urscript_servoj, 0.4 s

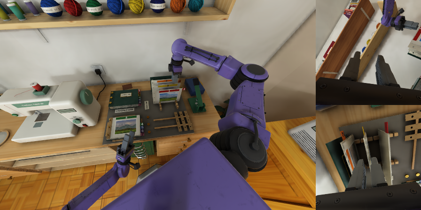R joints 102 67 79 86 -50 -110 -12, 534 -423 951, 0 0 -100, -91 40 0, 16. L joints 23 35 95 100 67 -82 -87, 351 -16 903, 42 -57 71, 41 -58 -70, 36. Torso joints 719. Base. Head -31 54. Camera 113 -38 1426, 50 -31 -81, -52 -85 0
servoj([1.7722, 1.1690, 1.3811, 1.4991, -0.8697, -1.9177, -0.2125]) # right
rq_move(211) # right
servoj([0.4054, 0.6183, 1.6506, 1.7398, 1.1728, -1.4355, -1.5168]) # left
rq_move(158) # left
set_torso([0.719])
set_base([0.000, 0.000, 0.0000])
set_head([-0.5455, 0.9390])

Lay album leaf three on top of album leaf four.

servoj([1.7519, 1.1695, 1.3729, 1.5039, -0.8950, -1.8802, -0.2278]) # right
servoj([0.4054, 0.6182, 1.6504, 1.7399, 1.1736, -1.4332, -1.5189]) # left
set_base([0.000, 0.000, -0.0003])
